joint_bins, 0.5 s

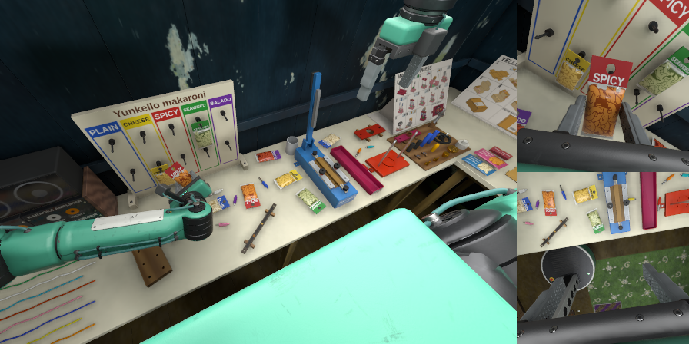R joints 14 112 7 119 119 -97 30, 395 -443 520, 0 0 -100, 1 -100 0, 110. L joints 68 18 -105 111 -6 -94 -52, 594 6 207, 93 0 -36, 15 -91 38, 48. Torso joints 700. Base. Camera 136 -23 746, 57 -28 -78, -43 -90 1

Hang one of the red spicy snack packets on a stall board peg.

128 128 128 128 128 128 128 255 145 115 105 102 98 129 99 108 128 128 128 128
